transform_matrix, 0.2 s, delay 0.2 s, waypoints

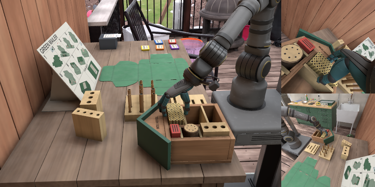R 381 214 945, 0 1 -100, 100 0 0, 56, tips 12 5 105, 18 73 105, 3 74 106. Base. Camera 483 894 1400, 1 -87 -49, -100 1 -3
matrix: 0.001 1.000 -0.004 0.381 1.000 -0.001 0.011 0.214 0.011 -0.004 -1.000 0.945; gripper: 0.056; thumb: 0.012 0.005 0.105; index: 0.018 0.073 0.105; middle: 0.003 0.074 0.106
base: 0.000 0.000 0.000

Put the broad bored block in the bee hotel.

matrix: -0.012 1.000 -0.007 0.400 1.000 0.012 0.005 0.205 0.005 -0.007 -1.000 0.977; gripper: 0.072; thumb: 0.012 -0.003 0.105; index: 0.018 0.082 0.105; middle: 0.003 0.082 0.105
base: 0.001 0.000 0.000
